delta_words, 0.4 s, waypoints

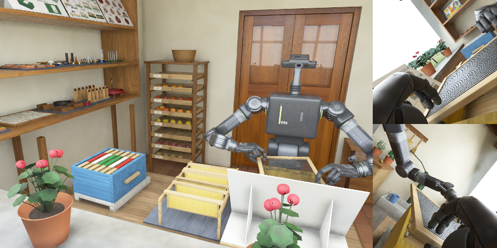R 381 554 1269, 60 77 -19, 74 -63 -24, 22, tips 16 35 124, 24 73 125, 6 72 124, -10 40 65, -21 40 58. L 592 555 1034, -62 78 -2, 78 62 3, 25, tips 15 -33 124, 24 -72 125, 6 -74 125, -10 -40 65, -21 -39 59. Base. Camera 785, 0 27 96, 100 -1 0

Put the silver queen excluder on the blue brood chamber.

R up 11 close 20t500511497i499494499m500495499r500500496l501501497 L up 11 tipaway 0 close 22t501487496i500506499m500506499r500500495l501500496 B500500500
